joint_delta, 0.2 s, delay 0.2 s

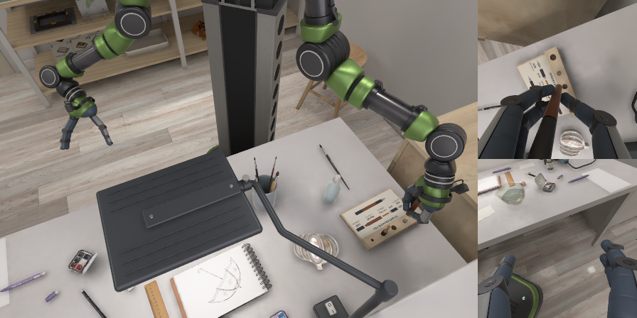R joints 58 1 65 43 -110 -14, 380 -369 94, 66 35 -67, 45 -90 -3, 126, tips 0 -75 146, 12 74 147, -12 74 147. L joints 69 7 78 26 -64 126, 268 632 123, -12 -4 -99, 92 38 -13, 3, tips 0 12 144, 12 -12 146, -12 -4 144. Torso joints 797. Base. Camera 829 384 922, -55 -25 -80, -38 93 -3

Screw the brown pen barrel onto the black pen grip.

R500500501500500500500 L419471532464539602497t500497499i500505498m500500500 B500500500
